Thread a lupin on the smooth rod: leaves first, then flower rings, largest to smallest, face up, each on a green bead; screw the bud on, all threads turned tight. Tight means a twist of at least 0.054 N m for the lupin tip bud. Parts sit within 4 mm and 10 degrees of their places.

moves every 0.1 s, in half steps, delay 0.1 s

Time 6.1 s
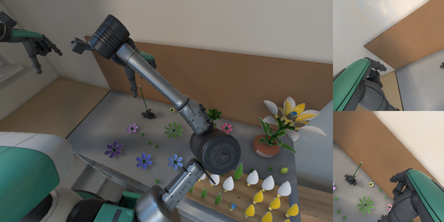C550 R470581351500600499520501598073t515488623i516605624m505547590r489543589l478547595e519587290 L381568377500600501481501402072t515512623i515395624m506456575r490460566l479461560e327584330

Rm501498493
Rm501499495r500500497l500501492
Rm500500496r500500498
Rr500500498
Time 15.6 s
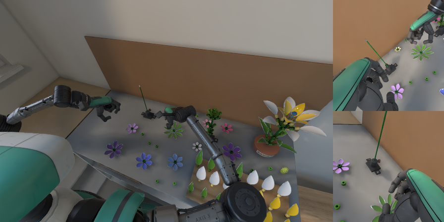C550 R484664364469595494481500598014t517526607i517566608m506544574r490540566l479539560e537622265 L425635358515598489437500422012t517473606i518435608m506456574r490460566l478461560e321612335

R513534494t500503499i500498499m500500499r500500499 L552586478495518494500
R512532495500502500500t500501501i499502501m500500501r500500501l500500501 L553584477495518494500
R512532495500502500500t500501501 L552586475496516495500
R513528497500504500500 L552586478496516495500
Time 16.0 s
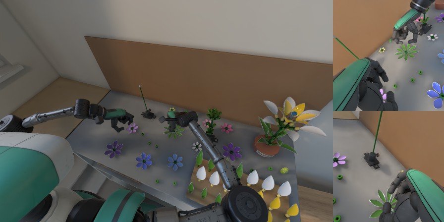C550 R487671363470595495483500598010t517529606i518564607m506543573r490540565l479539559e537623263 L436652353516597483428500431012t517472607i518434608m506456574r490460566l478461560e326620338

R510522497i500501500 L552586478495516494500
R507518496 L551582477495516494500e538540508
R506516498 L546576478496516495500e536534506
R506514498500502500500 L537562485497512497500
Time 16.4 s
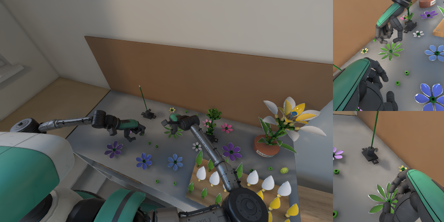C550 R489677363470595495484500599011t517528607i517566608m507543574r490540566l479539560e537624262 L448672347517596477419500441012t517472607i518434608m506456574r490460566l478461560e336631340

R504512499 L527544488497508497500
L515524493
R502502499
L500500500500500500500
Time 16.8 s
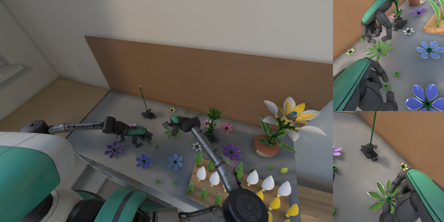C550 R490679363470595496485500599011t517528607i517566608m507543574r490540566l479539560e537624261 L453680345517595474416500445012t517472607i518434608m506456574r490460566l478461560e339634340

R500500500
hold
R499508506
R504520515e497500515
R506532523
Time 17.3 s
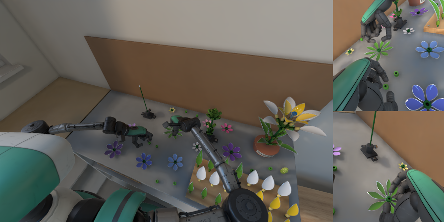C550 R490680363470595496485500599011t517528607i517566608m507543574r490540566l479539560e537625263 L453680345517595474416500445012t517472607i518434608m506456574r490460566l478461560e339634340

R510536528
R507538525
R506534516
R502524509
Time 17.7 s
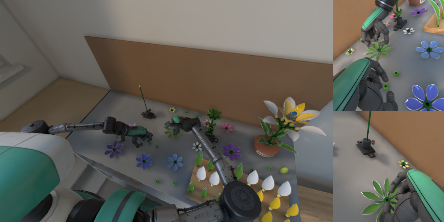C550 R492687368469595495485500599011t517528607i517566608m507543574r490540566l479539560e535627267 L453680345517595474416500445012t517472607i518434608m506456574r490460566l478461560e339634340

hold
hold
hold
hold
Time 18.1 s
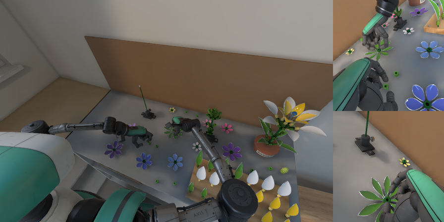C550 R492690369470595496485500599011t517528607i517566608m507543574r490540566l479539560e535628268 L453680345517595474416500445012t517472607i518434608m506456574r490460566l478461560e339634340

hold
hold
R500498500
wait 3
R500504497
R500508497
R502510499
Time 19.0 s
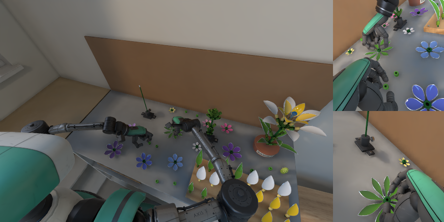C550 R492690369470595496485500599011t517528607i517566608m507543574r490540566l479539560e535628268 L453680345517595474416500445012t517472607i518434608m506456574r490460566l478461560e339634340

R500508500
R500510500
R500510500
R500510500500502500500
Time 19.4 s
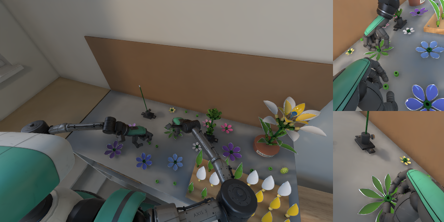C550 R492692369470595496485500599011t517529606i518566608m507543574r490540566l479539560e535628268 L453680345517595474416500445012t517472607i518434608m506456574r490460566l478461560e339634340

R499498498500500500500
hold
hold
R500500500
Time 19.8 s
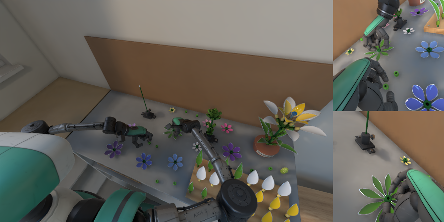C550 R492692369470595496485500599011t517529606i518566608m507543574r490540566l479539560e535628268 L453680345517595474416500445012t517472607i518434608m506456574r490460566l478461560e339634340

hold
hold
R500498500498502501500
Rt500503500i500497500
Rt500505500i500495500
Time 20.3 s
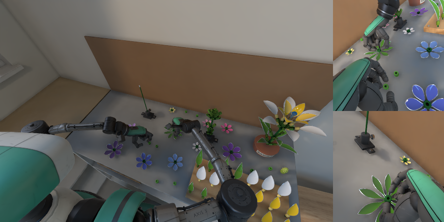C550 R492692369469595495486500599011t517529606i518566608m507543574r490540566l479539560e535628268 L453680345517595474416500445012t517472607i518434608m506456574r490460566l478461560e339634340

Ri500495500
Ri501495500
Ri501495500
Rt500498499i500498499
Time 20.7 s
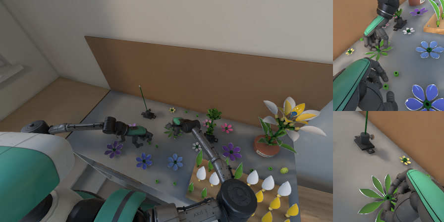C550 R492692369469595495486500599004t517533607i518560608m507543574r490540566l479539560e535628268 L453680345517595474416500445012t517472607i518434608m506456574r490460566l478461560e339634340

Rt500501498i500497498m500500498r500500498l500500498
Rm500500497r500500497l501500497
Rt501504499i501497499m500500497r500500497
Rt501504499i501496499m500500497r500500497l501501498
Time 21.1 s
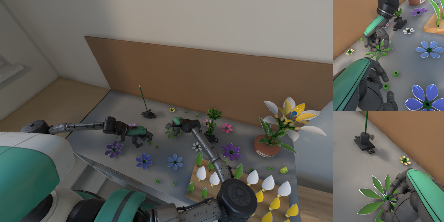C550 R492692369469595495486500599004t517532606i518559608m507544572r490540564l479539558e535628268 L453680345517595474416500445012t517472607i518434608m506456574r490460566l478461560e339634340

Rt501505498i501495498m500500497r500500497l500501498
Rt500505498m500500497l500500498
Ri501494498m500500497r500501498l500500498
hold
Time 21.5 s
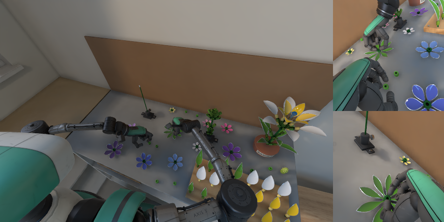C550 R492692369469595495486500599004t518533606i519559608m507544568r490540561l479540555e535628268 L453680345517595474416500445012t517472607i518434608m506456574r490460566l478461560e339634340

R498488501t500506497i501493497m500501498r500501498l500501498
R494464502
R488432510500502500500t500509496i501491495m500501498r499501498l500501498
R477408519t500506497i501494497m500500497r499501498
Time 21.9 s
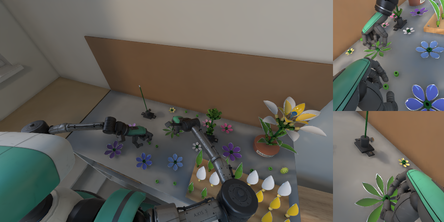C550 R491687369469595495486500599004t518533606i518558608m507545566r490541559l479540553e535628268 L453680345517595474416500445012t517472607i518434608m506456574r490460566l478461560e339634340

R468396527500504500500t500504498i501496498m500500498l500501499
R463392530
R460392533500504500500m500500501e489472540
R460392533500504500500e486468545
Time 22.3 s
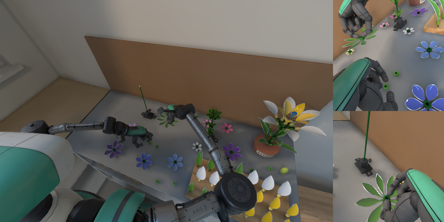C550 R484664376469595496489500599003t518533607i519558609m507545564r490542557l478542552e534623275 L453680345517595474416500445012t517472607i518434608m506456574r490460566l478461560e339634340

R460394533500504500500
R460394533500504500500
R458396534500504500500
R455396537500504500500
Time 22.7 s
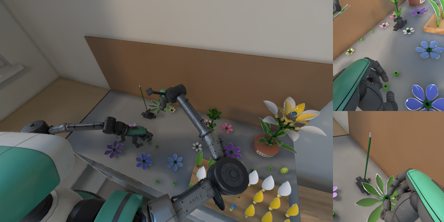C550 R476643383469595497492500600003t518533607i519558609m507545564r490542557l478542552e529616285 L453680345517595474416500445012t517472607i518434608m506456574r490460566l478461560e339634340

R448404540500506500500
R440414547502506499500e450454565
R430434557502506499500e438456569
R421456565e428464570
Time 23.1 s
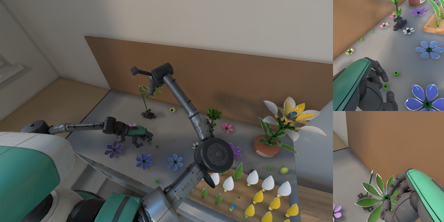C550 R464625393469595498496500600003t518533607i519558609m507545564r490542557l478542552e519608299 L453680345517595474416500445012t517472607i518434608m506456574r490460566l478461560e339634340

R425482559500504500500t500505498i501495497
R442504545i501494497
R466512528501504502500t500506497i501493496m500500499r500501499
R487508513i501494497l500500499
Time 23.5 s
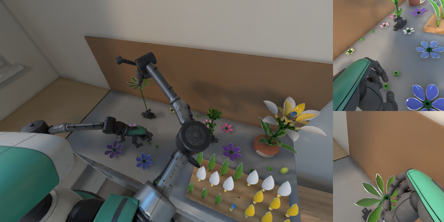C550 R452624403469595498498501600003t518533607i518558608m507545564r490542557l478542552e508605308 L452680345517595474416500445012t517472607i518434608m506456574r490460566l478461560e339634340

Rt500504498i501496497
Rm500500501l501500500
Rr500500501l501500501
hold
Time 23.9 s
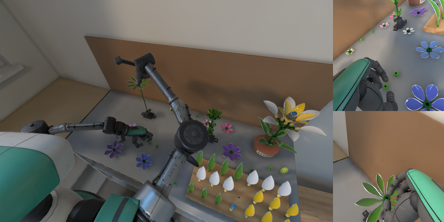C550 R452624403469595499498500600004t518533607i519558608m507545564r490543556l478542551e507606308 L453680345517595474416500445012t517472607i518434608m506456574r490460566l478461560e339634340

R502508499
R503514500
R503520500
R500522500
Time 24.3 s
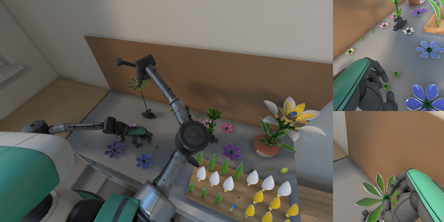C550 R452626403469595499498500600004t518533607i519558608m507545565r490543557l478542552e508606308 L453680345517595474416500445012t517472607i518434608m506456574r490460566l478461560e339634340

R499540498i500495498
R498564501499500498500
R500578503t500505498i501494498m500500499r500500499
R500586500i501496498e512532493
